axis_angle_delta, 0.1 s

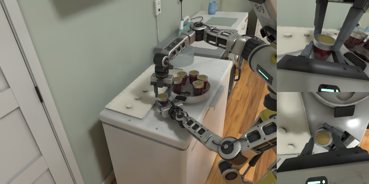R 474 -256 933, 0 0 -100, -91 42 0, 60. L 477 -261 897, 35 -93 -9, -94 -35 0, 59. Base. Camera 566 759 1619, 3 -84 -54, -99 3 -10

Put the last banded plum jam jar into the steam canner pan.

right position: 0.0 0.0 0.0; rotation: -0.01 0.05 -1.00 2.1; gripper: 4.9
left position: 0.0 0.0 0.0; rotation: -0.05 0.03 1.00 1.2; gripper: 4.7
base: 0.0 0.0 0.0
